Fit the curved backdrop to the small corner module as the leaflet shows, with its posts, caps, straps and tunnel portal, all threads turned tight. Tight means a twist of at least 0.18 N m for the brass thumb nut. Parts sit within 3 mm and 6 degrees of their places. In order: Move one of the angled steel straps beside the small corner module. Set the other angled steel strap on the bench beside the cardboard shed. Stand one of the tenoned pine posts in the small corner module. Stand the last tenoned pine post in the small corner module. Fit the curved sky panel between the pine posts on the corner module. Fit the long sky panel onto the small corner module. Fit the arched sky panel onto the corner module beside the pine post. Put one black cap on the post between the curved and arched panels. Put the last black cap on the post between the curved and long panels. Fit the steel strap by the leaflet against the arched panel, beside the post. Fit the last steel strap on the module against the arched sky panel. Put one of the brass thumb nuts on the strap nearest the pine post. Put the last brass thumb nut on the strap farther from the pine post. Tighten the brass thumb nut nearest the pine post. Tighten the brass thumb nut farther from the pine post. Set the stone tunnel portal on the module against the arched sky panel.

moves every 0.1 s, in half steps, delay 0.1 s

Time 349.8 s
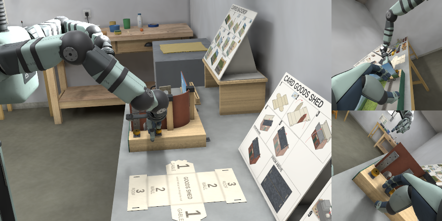C520 R481627541495599514495486599034t513516604i520563605m505562605r492534555e436544498 L439597606496589456442534574039t513487605i520435606m505435606r492466556e376552692

R569502493
R561502527i500499500m500499500
R516498528
R471496510
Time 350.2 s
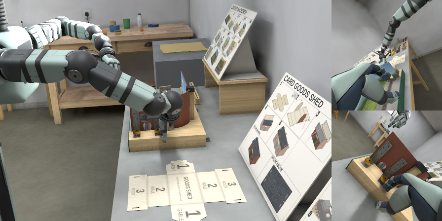C520 R494628542494599514495486599034t513516604i520563605m505563605r492534555e438557500 L439598605495589456442534574039t513487605i520435606m505435606r492466556e376552692

R452494498
R442498496i501503500
R444500499i501507501
R450502499i500503500
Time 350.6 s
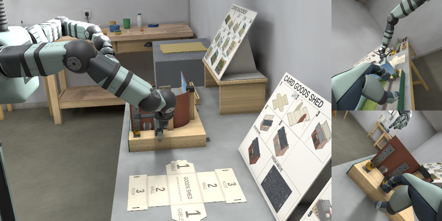C520 R485627541495599514496486599031t513516604i520562605m504557603r492534555e437544499 L439597605495589456442534574039t513487605i520435606m505435606r492466556e376552692

R497502482m502507502
R547500468i500499500m501502501
R566502492
R561502527
